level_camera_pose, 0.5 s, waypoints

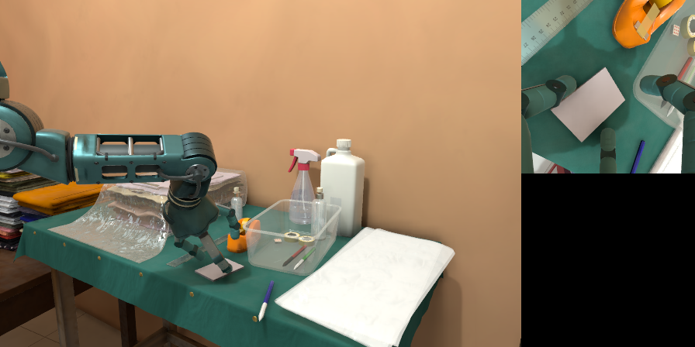R -82 312 723, 39 82 41, 91 -28 -29, 75, tips 0 -46 152, 40 23 153, -40 23 153. Camera 351, 0 21 98, 100 0 0
R480578431539582541591472471075t500500500i500500500m500500500

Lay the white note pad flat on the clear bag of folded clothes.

R481581431539582541591472471076
